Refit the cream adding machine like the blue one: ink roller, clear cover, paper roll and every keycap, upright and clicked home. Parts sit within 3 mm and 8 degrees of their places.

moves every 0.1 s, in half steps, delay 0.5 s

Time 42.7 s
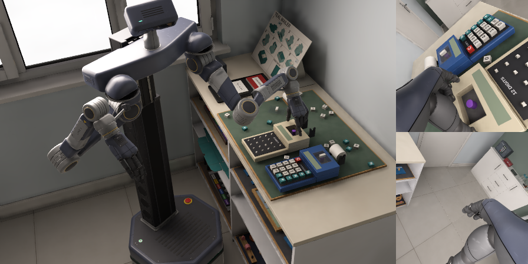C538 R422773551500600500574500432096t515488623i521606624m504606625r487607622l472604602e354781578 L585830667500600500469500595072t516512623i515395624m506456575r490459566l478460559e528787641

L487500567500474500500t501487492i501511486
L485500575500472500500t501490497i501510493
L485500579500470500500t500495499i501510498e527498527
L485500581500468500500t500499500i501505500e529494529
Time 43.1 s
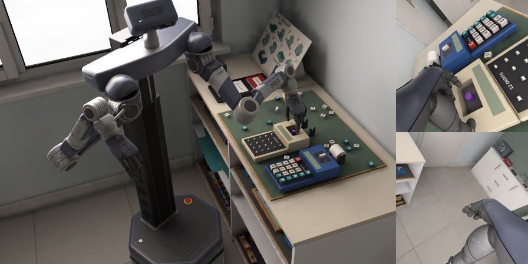C538 R422773551500600500574500432096t515488623i521606624m504606625r487607622l472604602e354781578 L584830672500600500462500592042t516491617i515411623m506456575r490459566l478460559e529786641

L485502581500468500500i501504500
L485506581500468500500i500502500
L485512581500468500500t500497500
L485518579500470500500t500499499i500503499m500500499e522502539
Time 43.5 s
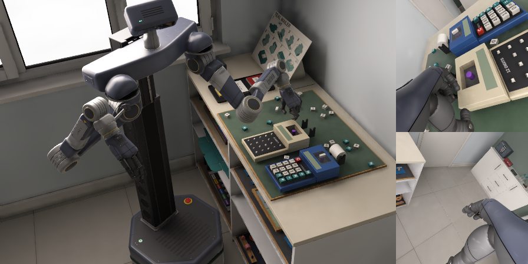C538 R422773551500600500574500432096t515488623i521606624m504606625r487607622l472604602e354781578 L582830684500600500446500584022t517478606i516425608m506456575r490459566l478460559e533788646

L485530573500472500500t500494498i501507497m500500497r500500498l501500498e518504535
L487538565500474500500t500499500i500501500m500501500r500501500l501500500
L490540552502480500500t501495499i501504499m500500499r500500498l501500499
L492536538502484500500t500501501i499496502m500500502r500500501l500500501
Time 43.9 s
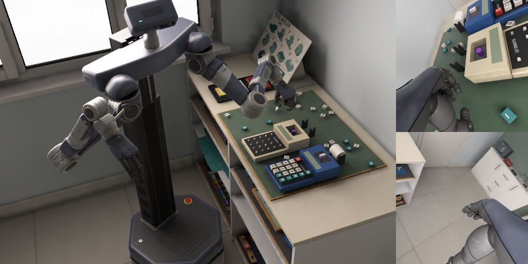C538 R422773551500600500574500432096t515488623i521606624m504606625r487607622l472604602e354781578 L579831702500600500428500569018t517477606i517431608m506456575r490459566l478460559e539788653

L493530526500490500500
L497526516500494500500
L498518510
L498510504
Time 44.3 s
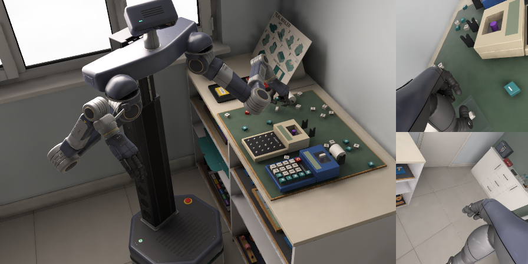C538 R422773551500600500574500432096t515488623i521606624m504606625r487607622l472604602e354781578 L576838719500600499413500550012t517473606i518435606m506457573r490460565l479461558e542789662

hold
hold
hold
L500508500t501496500i501504500
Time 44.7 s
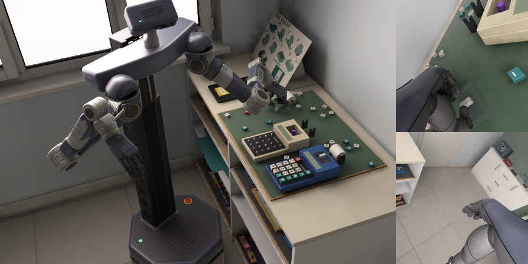C538 R422773551500600500574500432096t515488623i521606624m504606625r487607622l472604602e354781578 L575845724500600500410500544014t517473606i517432608m506456574r490460566l479461559e542792665

L500516500500498500500t501495500i501505500e500498498
L498516500i501505500
L500510502i500505500
L500506502i500505500
Lt499499500i500505500
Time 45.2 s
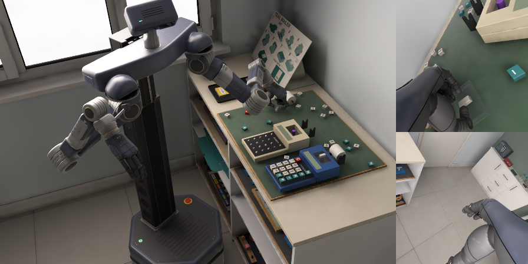C538 R422773551500600500574500432096t515488623i521606624m504606625r487607622l472604602e354781578 L575846724500600500410500544014t517473606i517432608m506456574r490460566l479460559e542792666

Lt500503500i501505500
Li501505500
Lt500503500i501505500
Lt500499500i500501500
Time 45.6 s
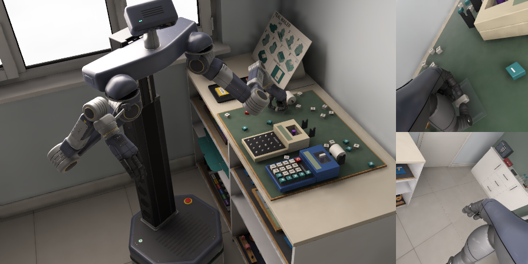C538 R422773551500600500574500432096t515488623i521606624m504606625r487607622l472604602e354781578 L575849724500600500410500543006t518469606i518438608m506456574r490460566l479460559e542792665

Lt500494498i500503497m500500498r500500499l500500499
L498498502t501489496i501507495m500500497r500500497l500500497
L498490502t501488495i502510494m500500497l501500497
L500478498500502500500i502511493m500500497r500500497
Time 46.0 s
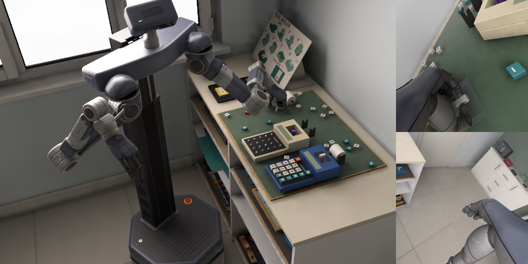C538 R422773551500600500574500432096t515488623i521606624m504606625r487607622l472604602e354781578 L575849724500600500410500543005t518470606i519443608m506456574r490460566l479460559e542793665

L501458488500506500500t501489494i503513492m500500497r500500497l501499498
L503438472500512500500m500500497l500500498e507480482
L508430446500524500500m500500497r500500497l500500498e503476470
L513430421500536500500i502513492m500500497r500500497l500500498e494478458
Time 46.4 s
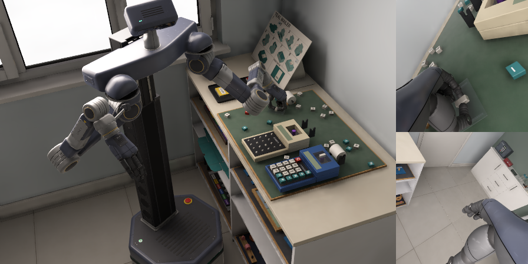C538 R422773551500600500574500432096t515488623i521606624m504606625r487607622l472604602e354781578 L575849724500600500410500543002t518468606i519444607m506456573r490460565l478460558e542793665

L514436405500542500500e486480453
L516446397498546500500m500500497r500499497l500499498
L515468393498548500500
L515490393498548500500
